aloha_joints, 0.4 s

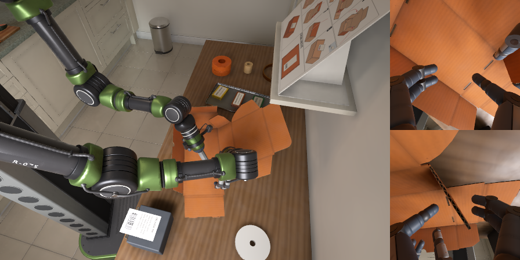R joints -5 30 53 41 -89 105, 582 -99 38, -28 2 -96, -13 -99 2, 58, tips 0 -38 136, 12 37 137, -12 37 138. L joints -27 6 93 18 -63 140, 511 -12 59, 9 8 -99, 49 -87 -2, 62, tips 0 40 139, 12 -39 140, -12 -39 140. Torso joints 749. Base. Camera 489 -457 812, 2 60 -80, 99 -9 -4
[-0.467, 0.097, 1.618, 0.314, -1.099, 2.452, 0.49, 0.000, 0.040, 0.139, 0.012, -0.039, 0.140, -0.012, -0.039, 0.140, -0.085, 0.518, 0.932, 0.722, -1.551, 1.837, 0.46, 0.000, -0.038, 0.136, 0.012, 0.037, 0.137, -0.012, 0.037, 0.138, 0.749, 0.000, 0.000, 0.000]

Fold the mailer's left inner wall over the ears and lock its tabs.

[-0.466, 0.094, 1.620, 0.315, -1.100, 2.450, 0.49, 0.000, 0.040, 0.139, 0.012, -0.039, 0.140, -0.012, -0.039, 0.140, -0.086, 0.514, 0.942, 0.722, -1.555, 1.842, 0.45, 0.000, -0.038, 0.137, 0.012, 0.037, 0.138, -0.012, 0.037, 0.138, 0.749, 0.000, 0.000, -0.001]
